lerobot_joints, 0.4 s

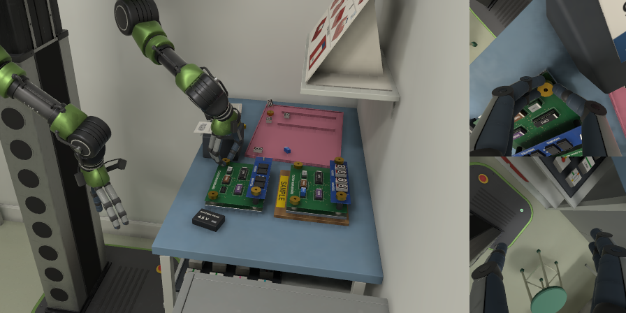R joints 1 -37 91 19 -71 31, 147 -205 783, 26 -13 -96, 70 -65 28, 126, tips 0 -75 146, 12 74 147, -12 74 147. L joints -41 3 71 -41 -77 -81, 414 28 842, 0 0 -100, 67 74 0, 13, tips 0 15 144, 12 -12 145, -12 -17 146. Torso joints 827. Base. Camera 600 -1063 1503, -13 85 -51, 99 15 2
{"right_j1.pos": 0.8, "right_j2.pos": -37.2, "right_j3.pos": 91.3, "right_j4.pos": 19.5, "right_j5.pos": -71.1, "right_j6.pos": 30.7, "right_grip.pos": 100, "right_thumb_x.pos": 0.0, "right_thumb_y.pos": -74.9, "right_thumb_z.pos": 145.6, "right_index_x.pos": 11.5, "right_index_y.pos": 73.7, "right_index_z.pos": 146.7, "right_middle_x.pos": -11.5, "right_middle_y.pos": 73.7, "right_middle_z.pos": 146.7, "left_j1.pos": -40.7, "left_j2.pos": 3.1, "left_j3.pos": 70.7, "left_j4.pos": -41.4, "left_j5.pos": -76.6, "left_j6.pos": -80.7, "left_grip.pos": 10, "left_thumb_x.pos": 0.0, "left_thumb_y.pos": 15.5, "left_thumb_z.pos": 144.1, "left_index_x.pos": 11.5, "left_index_y.pos": -12.5, "left_index_z.pos": 145.1, "left_middle_x.pos": -11.5, "left_middle_y.pos": -16.7, "left_middle_z.pos": 146.2, "t1.pos": 827.1, "forward.pos": 0.0, "left.pos": 0.0, "turn_left.pos": 0.0}

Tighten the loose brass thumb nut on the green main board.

{"right_j1.pos": 0.9, "right_j2.pos": -37.2, "right_j3.pos": 91.3, "right_j4.pos": 19.4, "right_j5.pos": -71.0, "right_j6.pos": 30.6, "right_grip.pos": 100, "right_thumb_x.pos": 0.0, "right_thumb_y.pos": -74.8, "right_thumb_z.pos": 145.6, "right_index_x.pos": 11.5, "right_index_y.pos": 73.6, "right_index_z.pos": 146.7, "right_middle_x.pos": -11.5, "right_middle_y.pos": 73.6, "right_middle_z.pos": 146.7, "left_j1.pos": -40.7, "left_j2.pos": 1.6, "left_j3.pos": 72.6, "left_j4.pos": -42.1, "left_j5.pos": -71.3, "left_j6.pos": -87.5, "left_grip.pos": 0, "left_thumb_x.pos": 0.0, "left_thumb_y.pos": -13.5, "left_thumb_z.pos": 127.2, "left_index_x.pos": 11.5, "left_index_y.pos": 6.4, "left_index_z.pos": 136.5, "left_middle_x.pos": -11.5, "left_middle_y.pos": 9.4, "left_middle_z.pos": 133.9, "t1.pos": 827.2, "forward.pos": 0.0, "left.pos": -0.1, "turn_left.pos": 0.0}
